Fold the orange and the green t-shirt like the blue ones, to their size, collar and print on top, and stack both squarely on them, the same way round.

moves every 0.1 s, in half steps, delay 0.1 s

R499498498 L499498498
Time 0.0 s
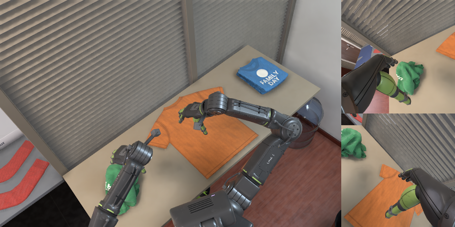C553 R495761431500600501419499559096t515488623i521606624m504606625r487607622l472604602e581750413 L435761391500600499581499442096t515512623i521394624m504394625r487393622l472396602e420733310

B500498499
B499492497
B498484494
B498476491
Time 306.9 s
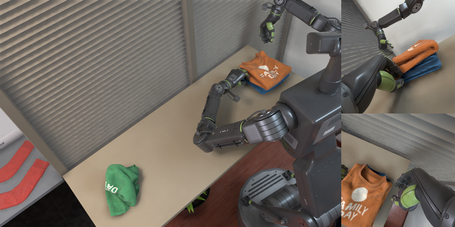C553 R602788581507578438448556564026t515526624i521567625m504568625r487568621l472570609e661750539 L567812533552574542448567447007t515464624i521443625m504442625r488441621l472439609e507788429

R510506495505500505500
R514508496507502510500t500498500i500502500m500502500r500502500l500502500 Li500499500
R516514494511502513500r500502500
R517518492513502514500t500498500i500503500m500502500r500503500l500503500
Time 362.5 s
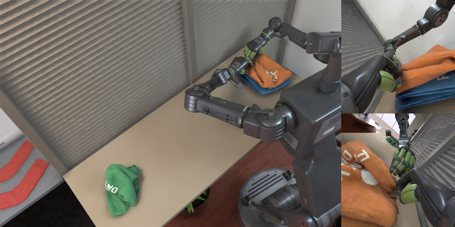C553 R578804560471593476423463448000t516543623i521559626m504558626r488551622l472553609e658774531 L571800543553574542449567447007t515464624i521442625m504442626r487441622l472440609e500748452

L502506499
L502506499
L502506499
L502506499
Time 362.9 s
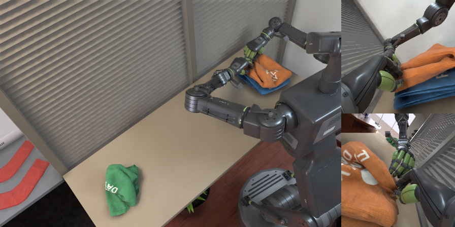C553 R578804560471593476423463448000t516543623i521559626m504558626r488551622l472553609e658774531 L571802543553574542449567446007t515464624i521442625m504442626r487441622l472440609e500749453

L502506499
L501506498
L501506498
L501508498
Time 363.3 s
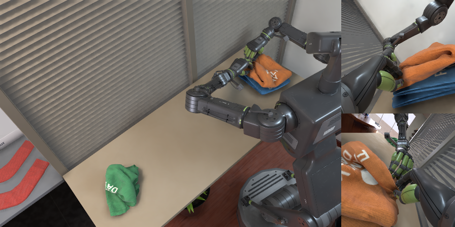C553 R578804560471593476423463448000t516543623i521559626m504558626r488551622l472553609e658774531 L572804543553574542449567447007t515464624i521442625m504442626r487441622l472440609e501750453

L502508499
L502506499
L502506499499500502500
L502508499t499501500
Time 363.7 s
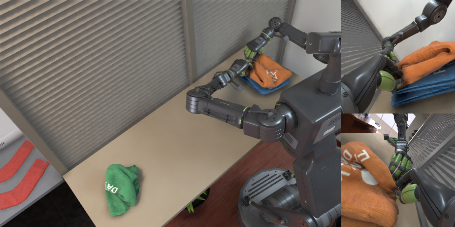C553 R578804560471593476423463448000t516543623i521559626m504558626r488551622l472553609e658774531 L572805543553574542449567447006t516463624i521442625m504442626r487441622l472440609e501751453

L502508499
L501494498t499503501
Lt499505502
hold
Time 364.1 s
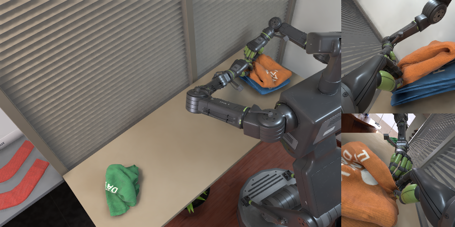C553 R578804560471593476423463448000t516543623i521559626m504558626r488551622l472553609e658774531 L572805543552574542448567446006t515463624i521442625m504442626r487441622l472440609e501751454

Lt499503501
hold
Lt499504500
hold
Lt500504500
L501502496
L501504496
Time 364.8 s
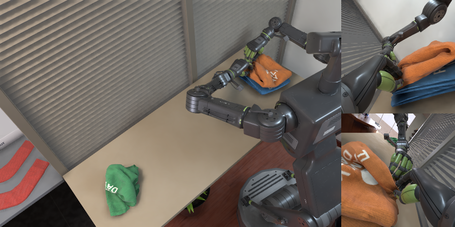C553 R578804560471593476423463448000t516543623i521559626m504558626r488551622l472553609e658774531 L572805543552574542448567446007t515464624i521442625m504442625r487441622l472440609e501751454

hold
Lt500504502
Lt500505502
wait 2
Rt502522490i499483493 Lt500506502
Rt501515494i499487495m501493497
Rt501511496i499489496m500495497
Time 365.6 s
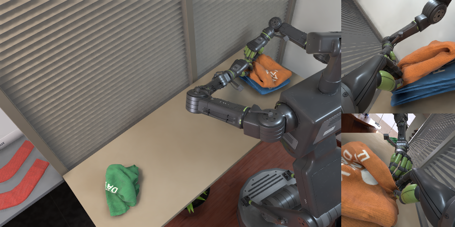C553 R578804560471593476423463448001t516543623i521559626m504558626r488551622l472553609e658774531 L572805543552574542448567446006t515463624i521442625m504442626r487441622l472440609e501751453

Rt500508498i500491497m500495498 Lt500507501
R501494498t500505498i500492497m500496498
R501490498t500504499i500493498
R501488498t500503499i500494498 Lt500507501
R501488496t500502500m500497499
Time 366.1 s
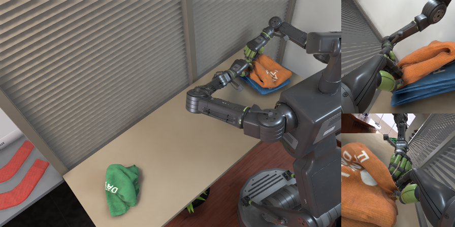C553 R578803560471593476423463448001t516542623i521559626m504558626r488551622l472553609e658774532 L572805543552574542448567446006t515463624i521442625m504442625r487441622l472440609e501751454

R501486496 Lt500508502
R501484498502500499500t500502499i499496499
R501482498l500499500
R501484498
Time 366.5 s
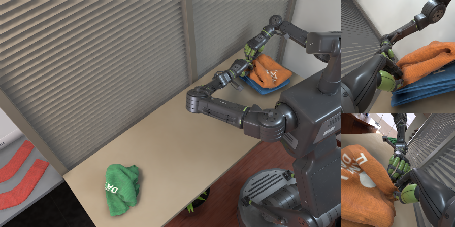C553 R578800560472593477423464448002t515540624i521558626m504557626r488551622l472553609e658773532 L572805543552574542448567446007t515464624i521442625m504442626r487441622l472440609e501751454

R501484498
R501484498501500498500i500497499
R501484496
R499484496
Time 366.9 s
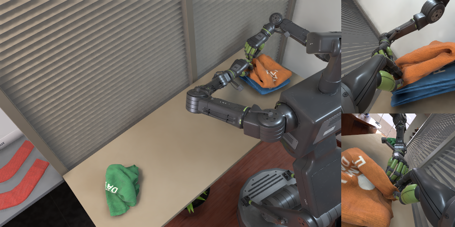C553 R578797560472593478422465448002t515539624i521557626m504556625r488551622l472552609e658772533 L572805543552574542448567446007t515464624i521442625m504442626r487441622l472440609e501751454

R501484498
R501484498
R501484498501500498500 Lt500508502
R501484498
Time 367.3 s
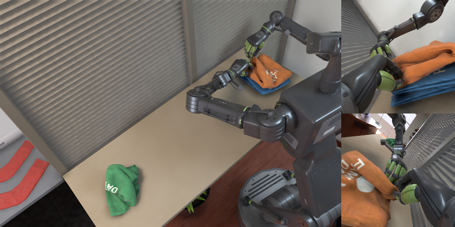C553 R578794560473594478422465448002t515539624i521557626m504556625r488551622l472552609e658771533 L572805543552574542448567446007t515464624i521442625m504442626r487441622l472440609e501751454

R501486496
R501488496502500501500
R501490498
hold
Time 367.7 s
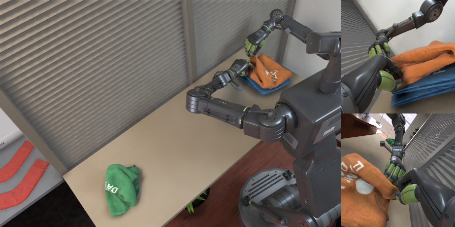C553 R578792560473594478422466447002t515539624i521557626m504556625r488551622l472552609e659770534 L572805543552574542448567446007t515464625i521442625m504442626r487441622l472440609e501751454

R499496498 Lt501509501
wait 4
L501502496t500508502
L499500496
L499494496
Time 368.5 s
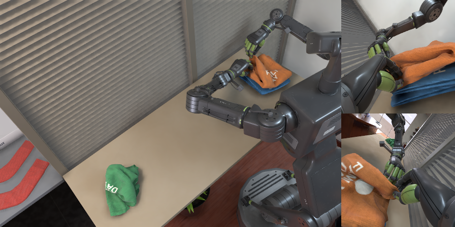C553 R578791560473594478422466448002t515539624i521557626m504556625r488551622l472552609e658769534 L572805543552574542448567446008t515465624i521442625m504442625r487441622l472440609e501751454

L498490493
L496486493
Rt500502500 L493482490t500504501
L488480484t500501500
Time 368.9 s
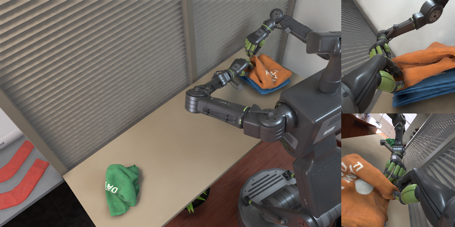C553 R578792560473594478422466448002t515539624i521557626m504556625r488551622l472552609e658769534 L571803542552574542448567446014t515471626i521442625m504442626r487441622l472440609e500750453

L484480477t500495499
Rt500503499 L478482469t500493499
L476484462t500494499
L474486459499500502500
